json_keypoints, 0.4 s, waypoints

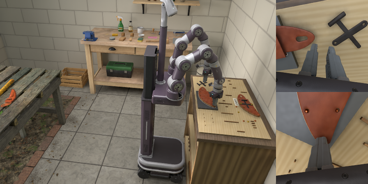R 383 -80 55, 2 0 -100, 77 64 2, 0. L 335 242 88, 0 0 -100, 34 94 0, 21. Base. Camera -7 -1654 1097, -12 84 -53, 99 15 1
{"right": {"points": [380.5, -80.9, 174.9, 375.3, -86.9, 54.7, 390.6, -74.1, 55.1]}, "left": {"points": [334.0, 241.8, 207.9, 341.5, 261.1, 87.9, 327.5, 222.9, 87.8]}, "base": [0.0, 0.0, 0.000]}

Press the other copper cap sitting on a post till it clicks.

{"right": {"points": [389.1, -86.3, 183.8, 382.8, -92.8, 63.7, 397.7, -79.5, 63.9]}, "left": {"points": [374.7, 193.8, 201.6, 386.0, 212.4, 81.7, 371.3, 172.0, 81.7]}, "base": [0.1, -0.1, 0.000]}
